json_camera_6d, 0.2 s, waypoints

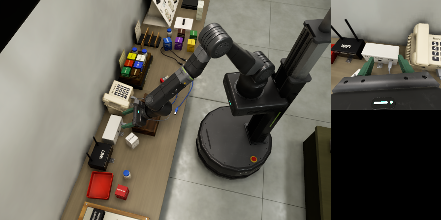R -200 48 1322, -83 28 49, 0 -87 50, 66. Base. Camera 1253, 0 -53 -85
{"arm": {"position": [-0.200, 0.048, 1.322], "rotation": [-0.562, -0.408, -0.719, -0.003, -0.869, 0.496], "gripper": 0.066}, "base": [0.000, 0.000, 0.000]}

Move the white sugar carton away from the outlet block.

{"arm": {"position": [-0.196, 0.053, 1.316], "rotation": [-0.525, -0.350, -0.776, -0.132, -0.867, 0.481], "gripper": 0.066}, "base": [0.000, 0.000, 0.000]}
